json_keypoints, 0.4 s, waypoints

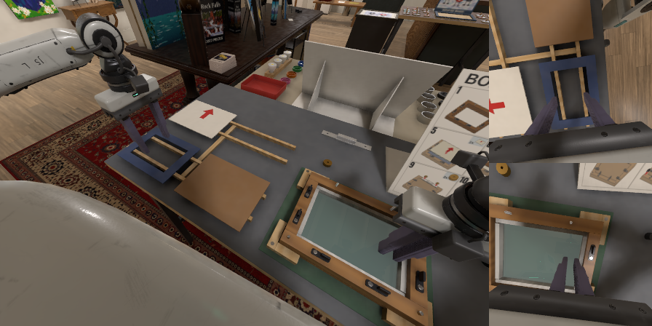R 360 -194 26, 0 0 -100, -10 -100 0, 16. L 374 441 61, 0 -1 -100, -99 10 0, 66. Base. Camera 139 34 422, 58 28 -77, 44 -90 0
{"right": {"points": [359.7, -194.7, 146.0, 361.5, -176.6, 26.1, 358.1, -212.2, 26.0]}, "left": {"points": [374.3, 441.4, 180.5, 331.5, 444.9, 60.5, 417.0, 436.3, 60.5]}, "base": [0.0, 0.0, 0.000]}

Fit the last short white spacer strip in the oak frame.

{"right": {"points": [359.8, -194.2, 153.8, 361.6, -176.4, 33.7, 358.1, -212.3, 33.8]}, "left": {"points": [371.4, 444.1, 180.4, 328.6, 447.6, 60.4, 414.1, 439.0, 60.4]}, "base": [0.0, -0.1, -0.001]}
